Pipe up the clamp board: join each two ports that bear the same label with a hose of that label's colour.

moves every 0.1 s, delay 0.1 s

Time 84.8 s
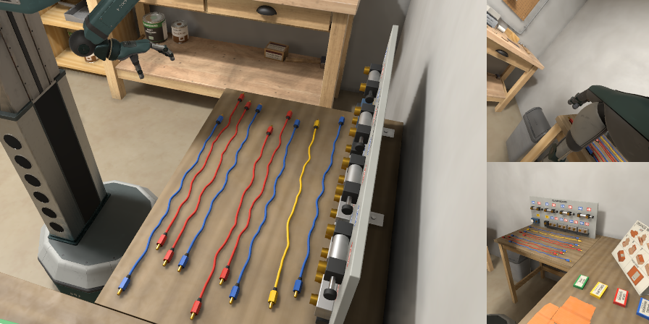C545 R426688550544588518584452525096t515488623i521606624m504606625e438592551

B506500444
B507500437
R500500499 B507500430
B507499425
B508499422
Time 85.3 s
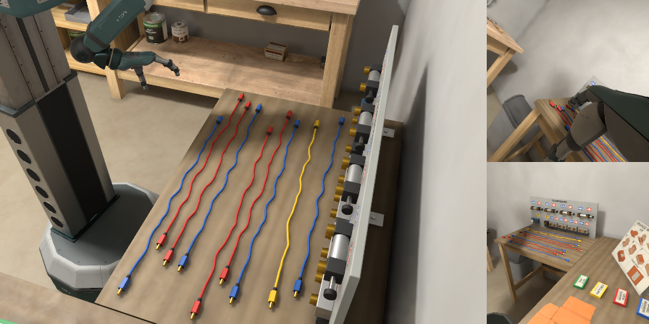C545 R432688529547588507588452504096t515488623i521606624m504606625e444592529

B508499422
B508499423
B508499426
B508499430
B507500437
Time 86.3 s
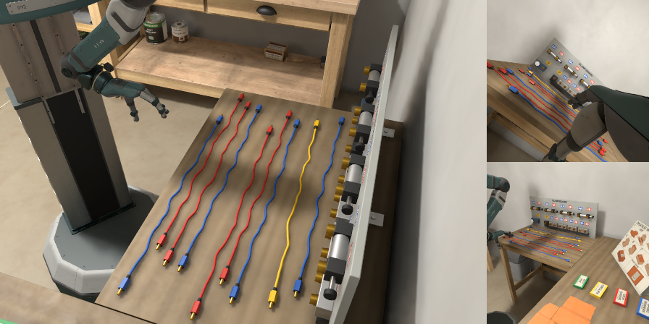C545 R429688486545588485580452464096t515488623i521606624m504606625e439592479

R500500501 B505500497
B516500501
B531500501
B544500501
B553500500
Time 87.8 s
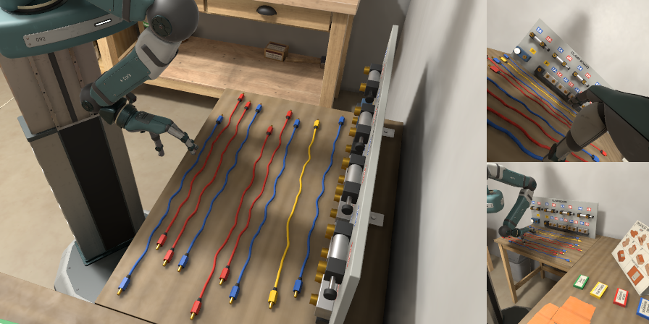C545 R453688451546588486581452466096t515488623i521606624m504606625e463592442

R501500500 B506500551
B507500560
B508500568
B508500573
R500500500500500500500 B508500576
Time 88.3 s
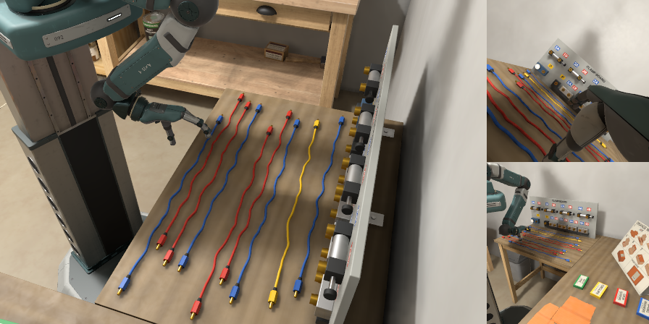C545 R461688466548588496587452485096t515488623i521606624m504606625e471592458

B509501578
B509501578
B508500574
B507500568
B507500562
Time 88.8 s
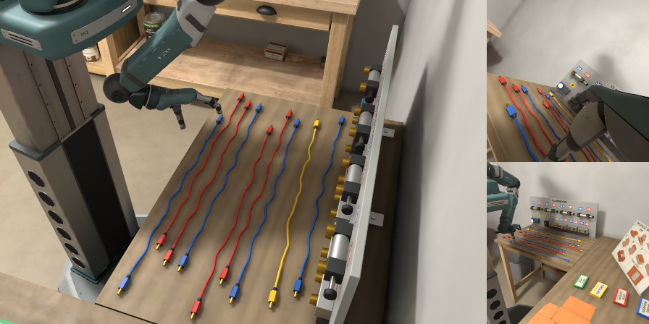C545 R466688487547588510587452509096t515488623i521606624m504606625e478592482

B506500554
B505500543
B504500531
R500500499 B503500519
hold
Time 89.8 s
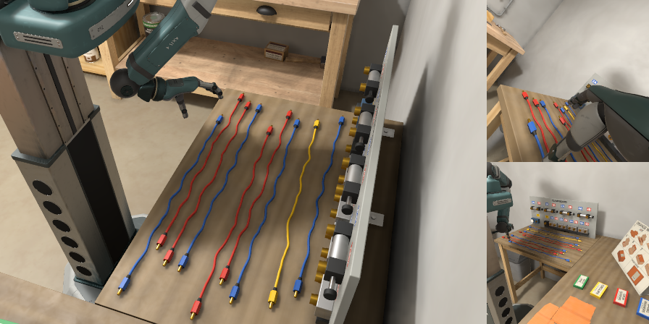C545 R466688500544588517585452524096t515488623i521606624m504606625e478592499

Ri498500500m500481499
Ri496500500m500456485
Ri495500500m501444462
R500500500m502458456
Ri498500500m502481468
Rm501496486
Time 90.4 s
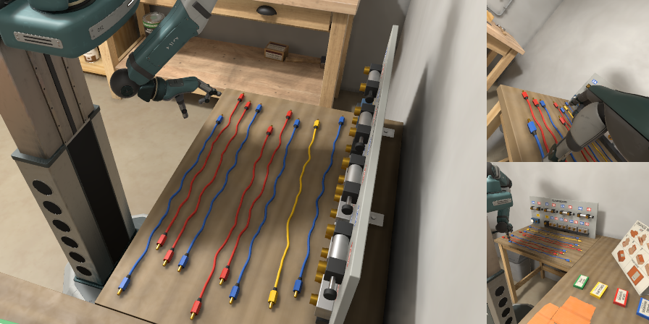C545 R466688500544588517585452524074t515488623i517605624m505548592e479592499

Rm501499493
Rt500501500i499499500m500500495
R506501502501501502500t500511501i499489501
R516503505503503504500t500514501
R529503506505505505500t500514499i500485496
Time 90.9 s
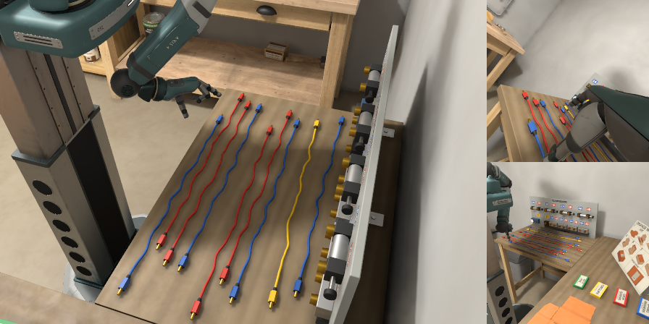C545 R467688500544588518585453524067t515491624i515601625m506544575e479591499

R540503504505507506500t500511493i500487489
R547503502505508506500t500513485i501486483
R550503500505509506500t500511485i501489487
R551503498506509507500t501511489i502490493
R552504497507510508500t501512494i501490498
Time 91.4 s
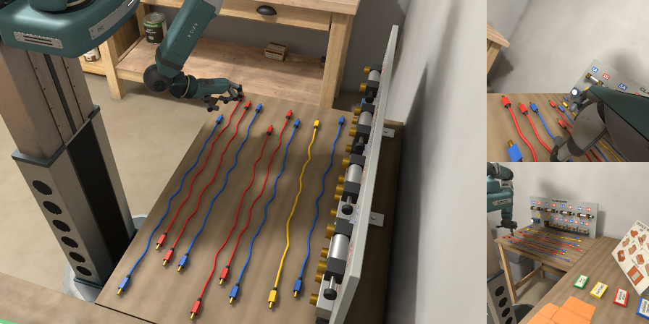C545 R488691502537590522592461508032t516514612i516578609m506544574e482576495

R552504497508510508500t501508498i501495500
R551504497509511509500t500503499i500495500
R551505496509511509500i500496500
R551505495509512509500
R551505495509512510500t501503500
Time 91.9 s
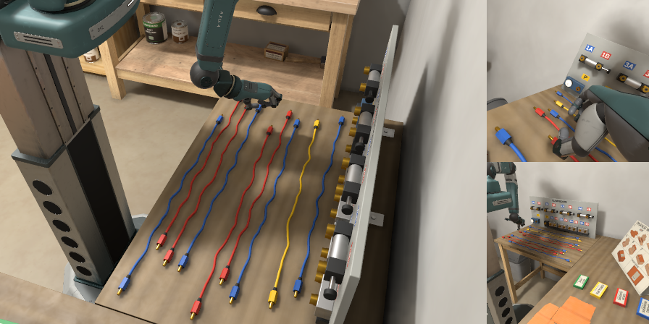C545 R516693501527591530596476485018t516523606i517568608m506544574e484566489

R552505495509512510500t501504500
R549507496508511509500t501504500
R544511496508510508500t500501499i500497499
R531516496505508505500t500505498i501493497m500500497
R514522497502504502500t500501499i500498499m500500499
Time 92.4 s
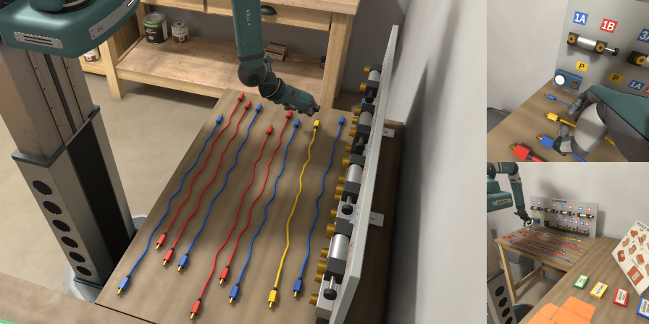C545 R542697500519590540593497462013t517527606i517566608m506544574e484567485

R503518498t500500501i499503501m500500501
R500508498500500500500i499504502
hold
R499501499
hold
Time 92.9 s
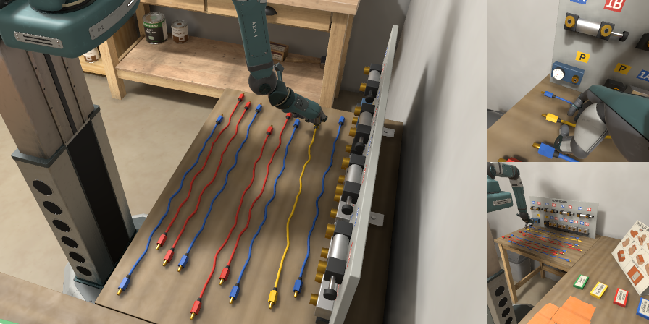C545 R546704500519589541591500459012t517528606i517566608m506543574e485574484

hold
hold
R500499500
hold
R500499500e501498501
Re501499500
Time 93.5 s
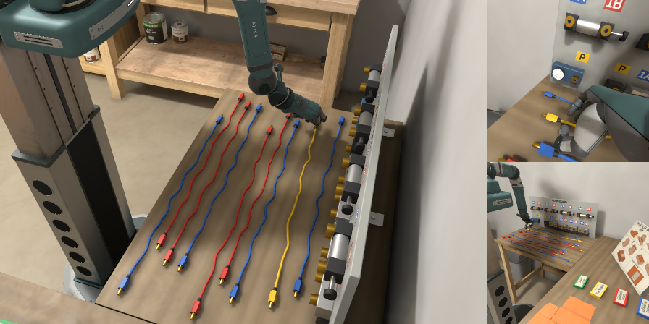C545 R546704500519589541591500459012t517528606i517566608m506544574e485574484

hold
hold
hold
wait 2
Re501500499
Re501500499
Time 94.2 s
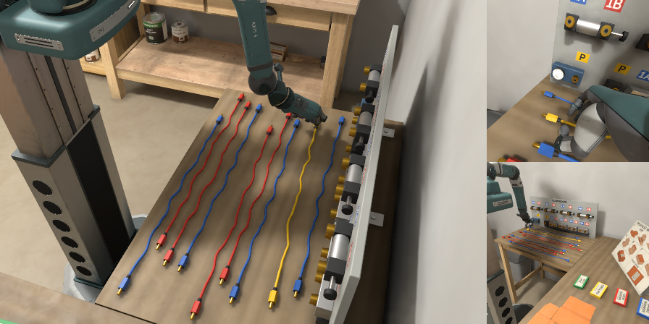C545 R546704500519589541591500459012t517528606i517566608m506544574e485574484

hold
hold
hold
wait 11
R505506501
R510513502
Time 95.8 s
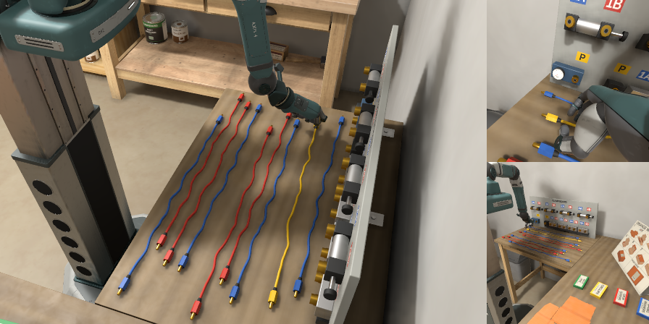C545 R546704500519589541591500459012t517528606i517566608m506544574e485574484

R513517502
R513518502
R510518501
R506516501
R503514500
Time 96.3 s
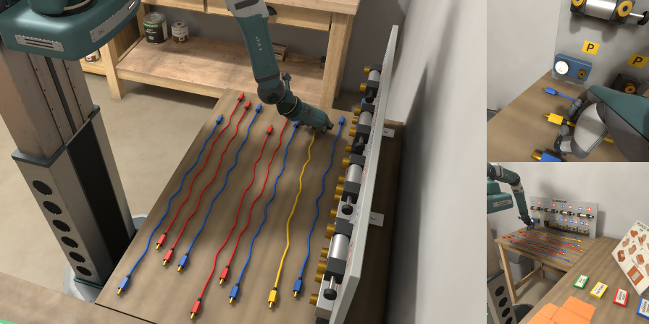C545 R552713501518589542591500459012t517528606i517566608m506544574e484585484

R501512499
R500507499
Ri500501500
hold
Rt499500501
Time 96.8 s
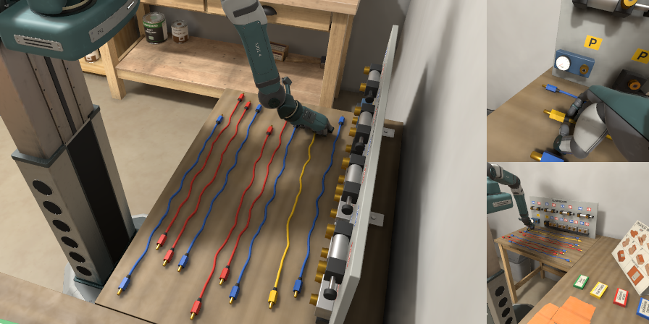C545 R553716501519589542591500459012t518528606i518565607m506543574e483590484

Rt499505501i500496501
R500504499
R500503499
R499503500t499503500i500495500
Ri500495500
Rt499502500
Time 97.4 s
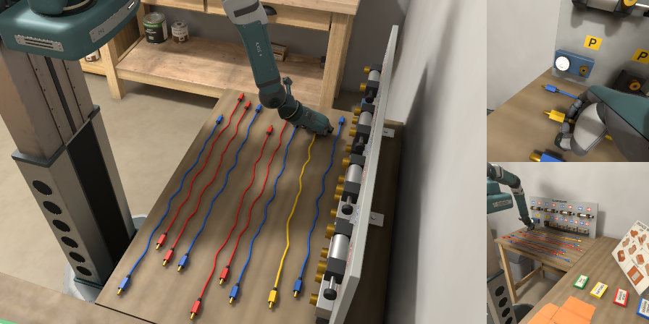C545 R553716501519589542591500459006t518532606i518561608m506543574e483589484

Rt499502500i500495500
Rt499503500
Rt500503500i500501500
Rt500504498i501496498
Rt501513493i503487493m500500497
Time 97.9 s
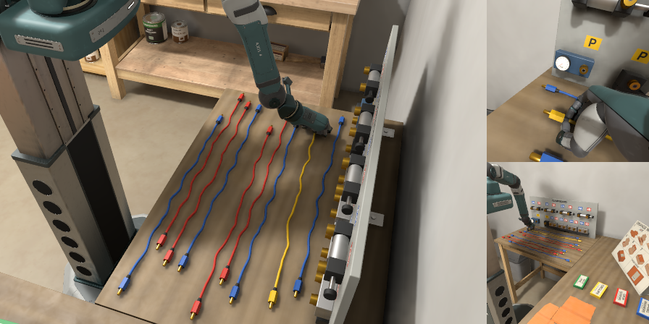C545 R553716501519589542591500459001t518534606i518557608m506543574e483589484

Rt502521487i504480487
Rt503522485i505479485m500500497
Rm500500497
Rt502521486m500500497
Rm500500497
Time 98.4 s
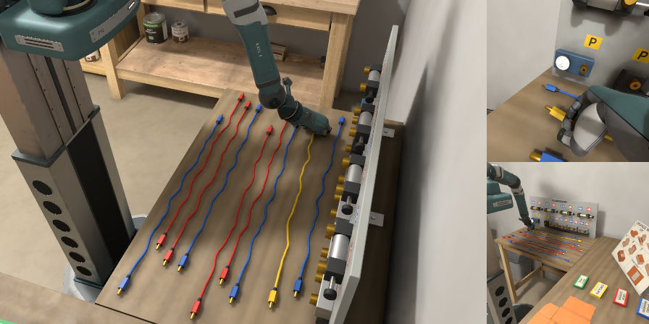C545 R553716501519589542591500459000t519538605i519554606m506543570e483590484

Rm500500497
R499500500
R498491497t503522485i505479485m500500497
R498480495500501501500t502521486i504480486m500500497
R500471493503505502500t502517489i504483489
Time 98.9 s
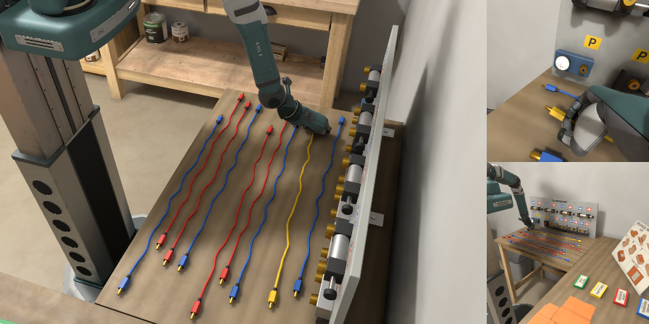C545 R553715500519589541591500459000t519538605i519555607m506543566e483588484

R501469492506509504500t501514492i503486492m500500497
R503473493509511506500t500510494i502489494m500501498
R505478494510513507500t501512494i503488494
R505481495510513507500t500511494i502488494m500502500
R505481494509513507500t501511494m500501500
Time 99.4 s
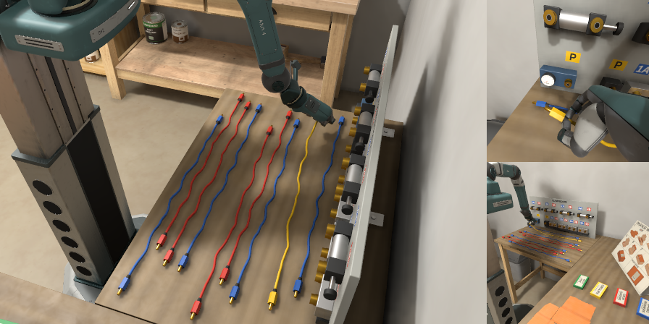C545 R554701497519585549583513445000t518537606i519555608m506544562e485572482

R505480492509514507500
R505480490509515506500
R504479486509515506500
R503479484508515506500
R504478482507515505500t501513493i501487492
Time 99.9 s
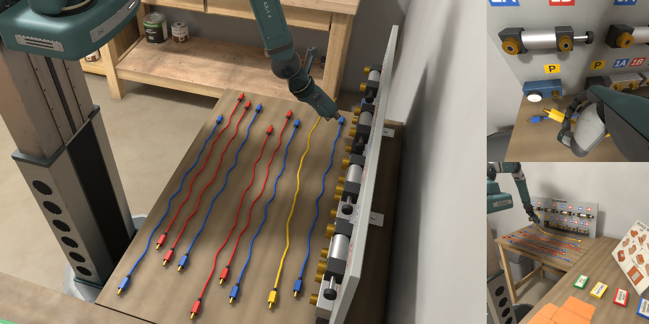C545 R556690493524578557563532430000t518537606i521554608m506545562e484562479

R504479480507515505500t501512493i501488493
R504478477507515505500
R503477476507515504500
R502478475506515504500
R501481475506515504500
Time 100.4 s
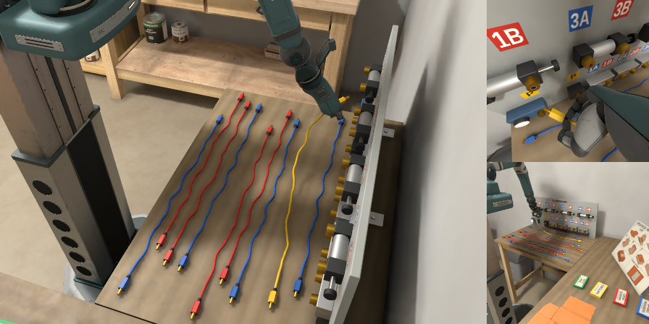C545 R558678482534573560538547421000t518537606i519554608m506545562e482551473

R500485476506516504500
R498491480507516505500
R495500484507515505500
R493507488506515504500
R489518493506515505500
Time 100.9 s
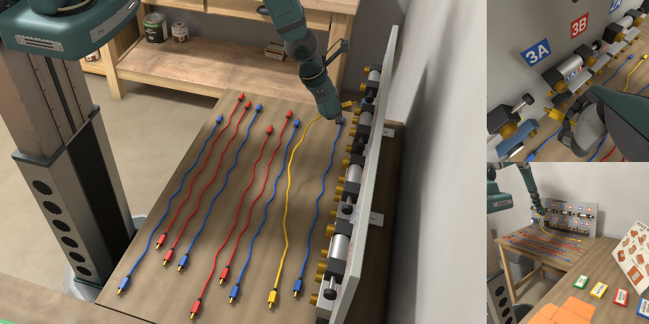C545 R558671470546569557510559420000t518537606i519554608m506545562e480546468

R485528498507515505500
R482538503506515505500
R482544506506514505500
R487545505505514505500
R494542503504512505500
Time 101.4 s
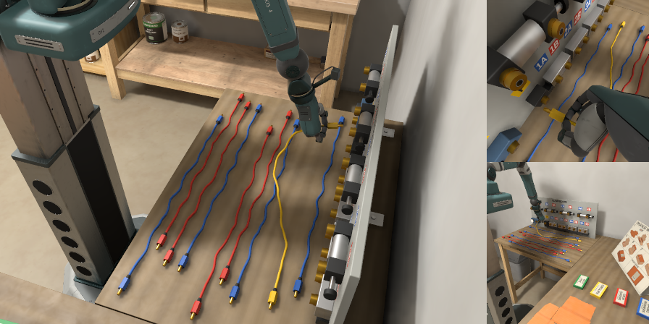C545 R551688470554567551483568429000t518537606i519554608m506545562e483556468

R506530498502508503500
R515517494t502513492i503487492
R512506495500501500500t502513493
R504501498t501512493i502488493
hold
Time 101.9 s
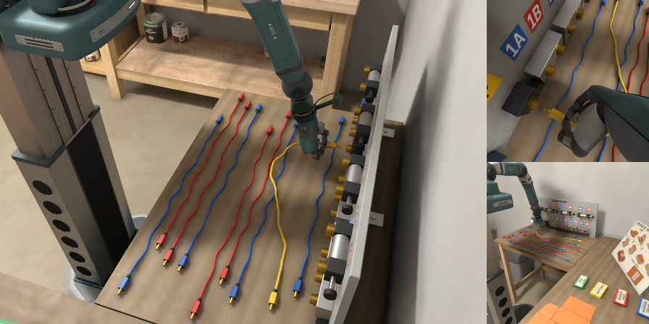C545 R554701469557567547471570435000t518537606i519554608m506545562e485570468

Ri502488493
hold
hold
R500500500
hold
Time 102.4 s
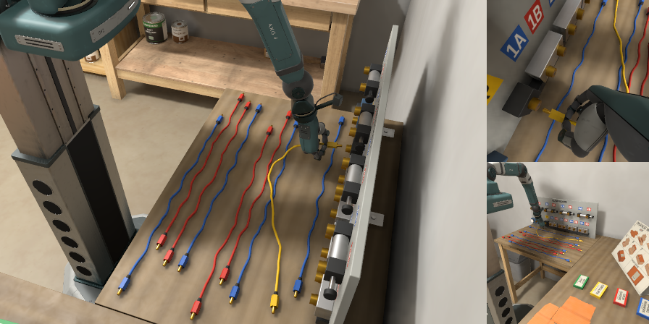C545 R554701469558567547471570435000t517537606i520554608m506545562e485570468

hold
R501500498500500502500
R503500496500500505500
R504500497500499504500
R503500498500499502500
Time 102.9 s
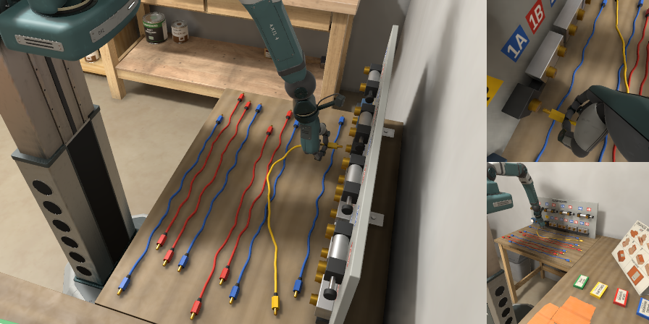C545 R554702468555569547469569435000t517537606i520554608m506545562e485571468

R503499499
R503499499
R505500498
R506500497
R504500498
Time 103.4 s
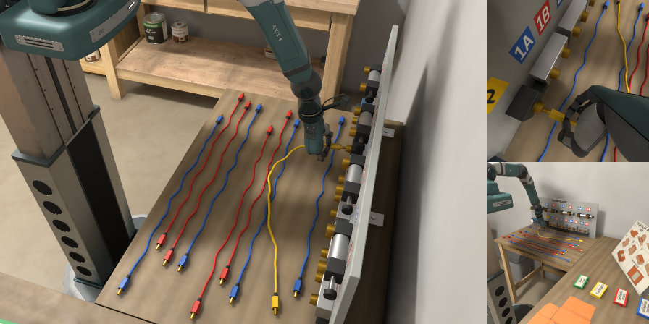C545 R556701468554570547468569434000t517537606i520554608m506545562e485573468

Rt502514492i502487491
Rt503516490i503484489m500500501
Rt503518488i503482487
Rt504521487i505480486
Rt504523485i505479484
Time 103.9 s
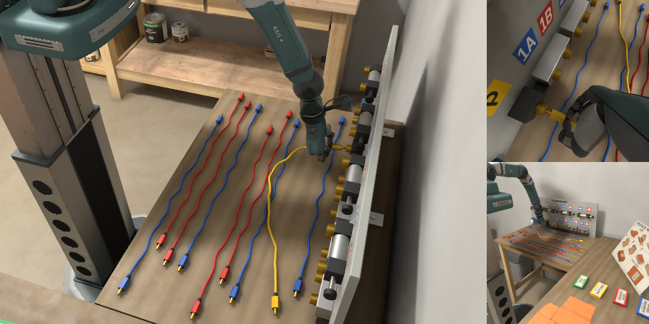C545 R557702467553570547468568434000t517537606i519554608m506545563e485573467

Rt504524483i505478482
R502499499t505524483
R505496498500501499500
R508492497500502497500
R512492496500503497500
